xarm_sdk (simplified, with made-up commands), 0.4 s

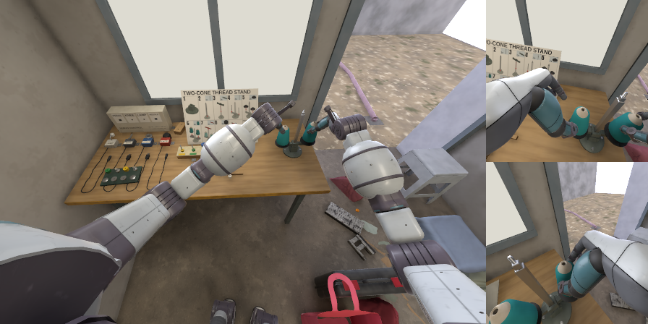R 864 -200 175, 34 52 -78, 84 -55 0, 29, tips 21 23 153, 22 90 155, 9 56 79. L 793 -12 215, 37 -48 -80, -79 -62 1, 43, tips 21 -14 154, 22 -102 155, 8 -54 93. Base. Camera 117 15 752, 61 13 -78, 20 -98 0
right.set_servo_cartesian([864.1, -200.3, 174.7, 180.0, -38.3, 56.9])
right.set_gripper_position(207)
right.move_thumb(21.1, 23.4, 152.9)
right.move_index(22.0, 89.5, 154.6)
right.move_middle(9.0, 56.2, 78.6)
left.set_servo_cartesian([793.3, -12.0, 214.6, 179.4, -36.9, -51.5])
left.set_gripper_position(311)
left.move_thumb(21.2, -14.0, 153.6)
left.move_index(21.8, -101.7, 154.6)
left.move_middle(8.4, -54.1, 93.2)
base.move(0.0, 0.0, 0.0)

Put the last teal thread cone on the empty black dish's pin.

right.set_servo_cartesian([863.7, -202.3, 164.3, 179.9, -38.4, 56.9])
right.set_gripper_position(100)
right.move_thumb(22.7, 38.3, 150.3)
right.move_index(24.0, 74.4, 151.7)
right.move_middle(9.0, 55.7, 79.0)
left.set_servo_cartesian([793.2, -11.9, 214.7, 179.5, -36.9, -51.5])
left.set_gripper_position(313)
left.move_thumb(21.1, -14.2, 153.6)
left.move_index(21.8, -102.0, 154.6)
left.move_middle(8.4, -54.1, 93.4)
base.move(0.1, 0.1, 0.0)
